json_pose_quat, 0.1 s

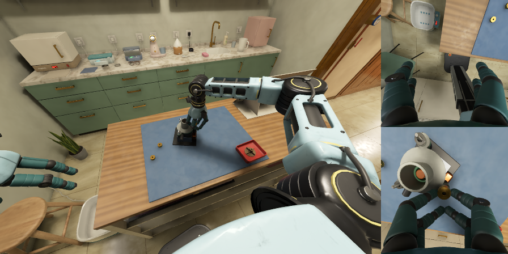R 502 -280 117, 1 0 -100, 10 -100 0, 20, tips 18 -19 131, 19 18 131, -19 7 127, -19 -7 127. L 352 213 296, 0 0 -100, 0 -100 0, 112, tips 19 66 131, 19 -66 131, -19 -66 131, -19 66 131. Base. Head -28 47. Camera 124 -38 583, 60 -33 -73, -47 -88 0
{"right": {"position": [0.502, -0.280, 0.117], "rotation": [0.000, 0.999, 0.050, 0.003], "gripper": 0.020, "thumb": [0.018, -0.019, 0.131], "index": [0.019, 0.018, 0.131], "middle": [-0.019, 0.007, 0.127], "ring": [-0.019, -0.007, 0.127]}, "left": {"position": [0.352, 0.213, 0.296], "rotation": [0.000, -1.000, 0.000, 0.001], "gripper": 0.112, "thumb": [0.019, 0.066, 0.131], "index": [0.019, -0.066, 0.131], "middle": [-0.019, -0.066, 0.131], "ring": [-0.019, 0.066, 0.131]}, "base": [0.000, 0.000, 0.000], "head": [-0.494, 0.812]}

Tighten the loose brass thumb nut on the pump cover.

{"right": {"position": [0.505, -0.287, 0.118], "rotation": [0.000, 0.966, 0.259, 0.003], "gripper": 0.026, "thumb": [0.018, -0.022, 0.131], "index": [0.019, 0.021, 0.131], "middle": [-0.019, 0.010, 0.127], "ring": [-0.019, -0.011, 0.127]}, "head": [-0.491, 0.812]}
